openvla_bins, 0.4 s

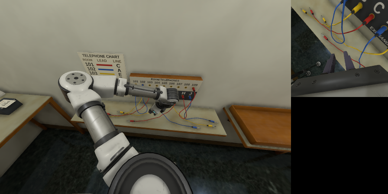R 42 85 638, -34 40 85, 58 -63 52, 27. Base. Camera 689, 0 -70 -71

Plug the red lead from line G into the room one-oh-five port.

86 148 136 129 91 85 62 128 128 128
